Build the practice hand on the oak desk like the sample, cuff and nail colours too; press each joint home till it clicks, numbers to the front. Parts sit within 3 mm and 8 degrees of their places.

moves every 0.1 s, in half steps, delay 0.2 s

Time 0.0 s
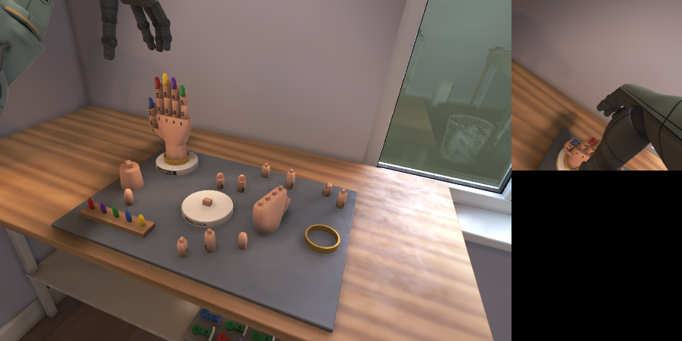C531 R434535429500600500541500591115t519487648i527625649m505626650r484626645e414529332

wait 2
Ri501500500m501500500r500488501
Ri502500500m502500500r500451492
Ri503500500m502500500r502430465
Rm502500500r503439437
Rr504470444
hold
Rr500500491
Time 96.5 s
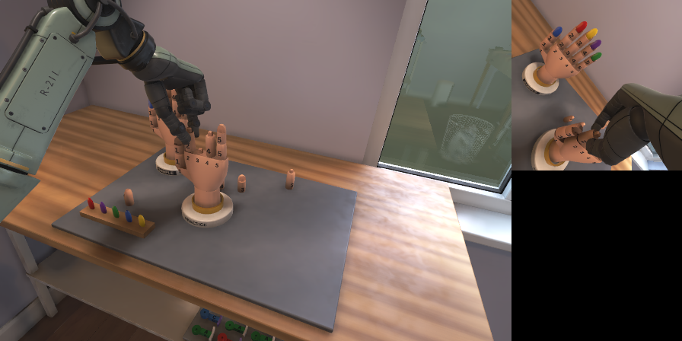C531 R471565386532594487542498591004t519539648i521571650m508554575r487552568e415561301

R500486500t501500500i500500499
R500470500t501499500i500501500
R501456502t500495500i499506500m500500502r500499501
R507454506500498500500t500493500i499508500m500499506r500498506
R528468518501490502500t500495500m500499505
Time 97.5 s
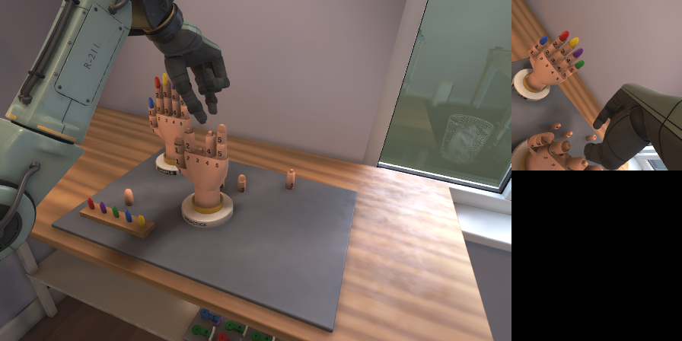C531 R481556393531595491528500596017t519531648i520581650m508553584r487549576e426558314

R582540538501458508500
R572542529501462508500m500500502
R566542525501464506500
R564542522500466504500m500499501
R559544515500470504500m500499501
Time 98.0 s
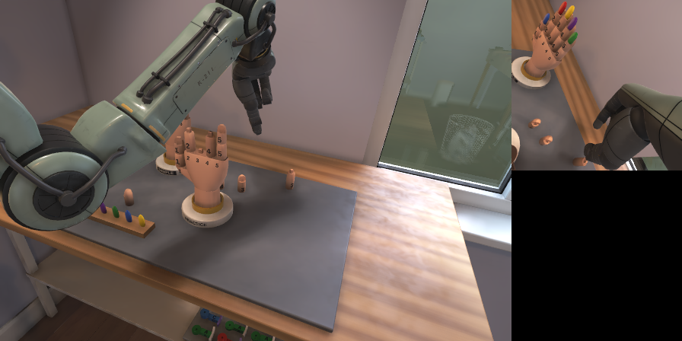C531 R503566404525597501491501600017t519531648i520581650m508554588r487549580e445551323

R553548511500474504500
R551550506499474503500
R548552499499476503500
R541554493499480503500
R525546493501486502500
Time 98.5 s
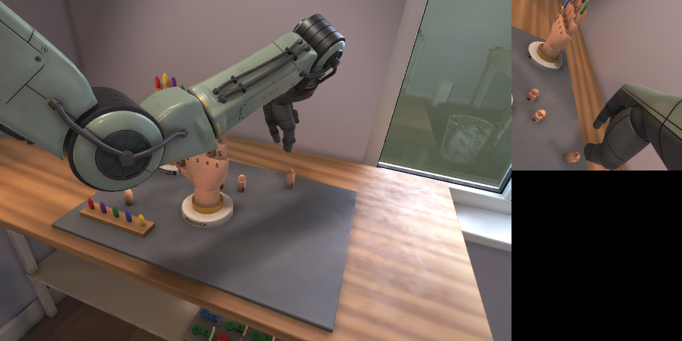C531 R521580409518598507459501591017t519531648i520581650m508552589r487549580e461541329

R511534495500494500500
R502518499
R500504500
hold
hold
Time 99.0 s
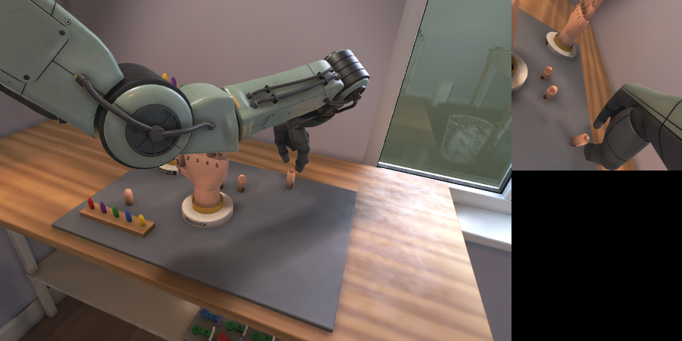C531 R527591408515598508449501586017t519531648i520581650m508552589r487549580e468535331

R500510500500498500500
R501520502500496500500
R501526502
R502530499501498502500
R499526498
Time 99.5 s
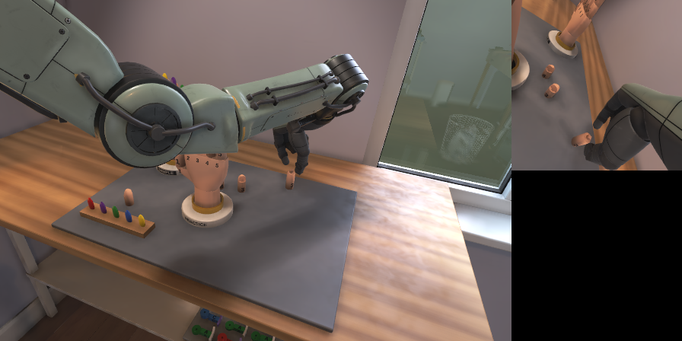C531 R527593408515598508448501585017t519531648i520581650m508552589r487549580e468535331

R500518500
hold
R500502500
hold
hold
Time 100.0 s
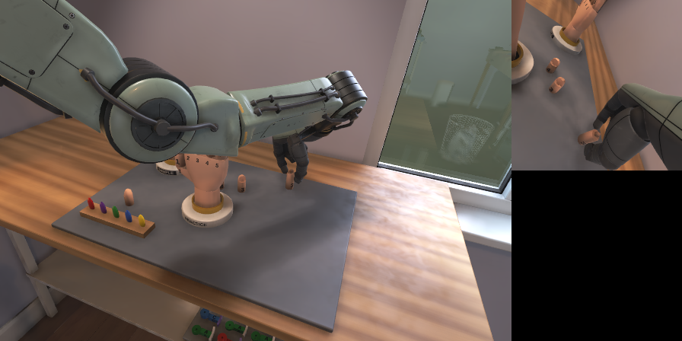C531 R527599408514599509447500585017t519531648i520581650m508552589r487549580e469534331

Ri500498500
Rt501504501i501494500
hold
Rt501504500i501494500
Rt500505500i500494500
Rt500505500i500495500
Ri500494500
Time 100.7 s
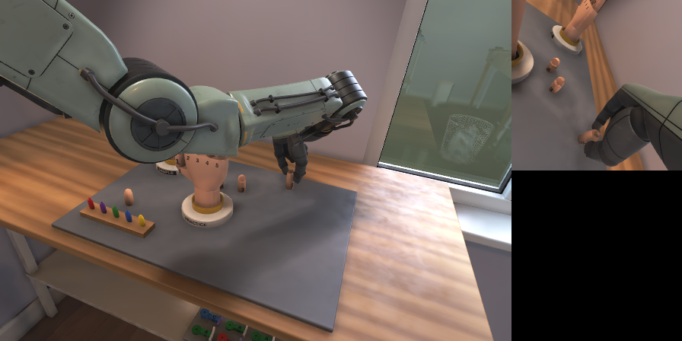C531 R528599408514599509447500585010t519535649i521575650m508552589r487549580e469534331

Rt501504498i501494498
Rt501512496i502486495m500500497r500500497
Rt502520493i504480492m500499496r500500496
Rt502522493i504480492
Rt502522493i504479492m500500496r500500497
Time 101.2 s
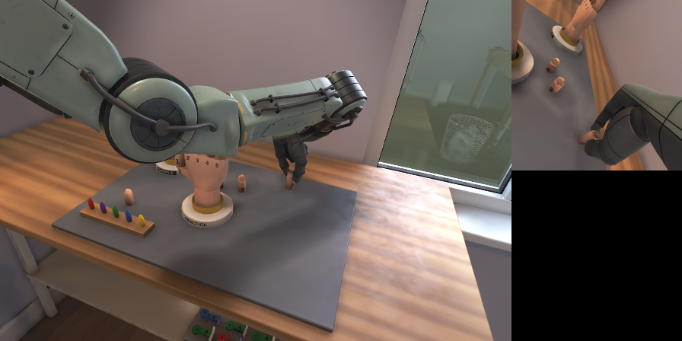C531 R528599408514599509447500585006t520537649i521571650m508552589r487549579e469534331

Rm500500496r500500497
Rm500500496r500500497
Rm500500496r500501497
R500498500m500500496r500501497
R500488500
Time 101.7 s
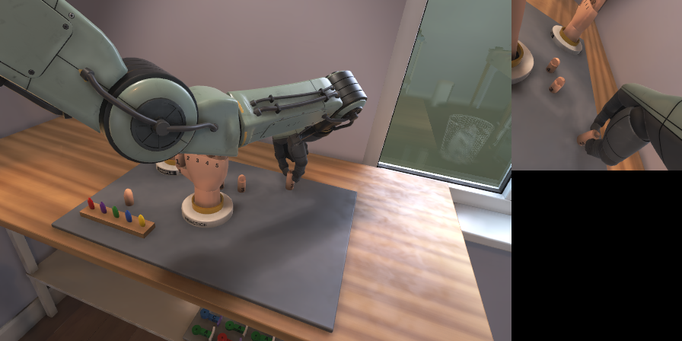C531 R528599408514599509447500585004t520538648i523570650m508552582r487549573e469534331

R497474499500502500500m500501497r500501497
R486456502500508500500
R473444503500514500500
R459444501500518500500t503521493m500501498r500501498
R447450499500522500500
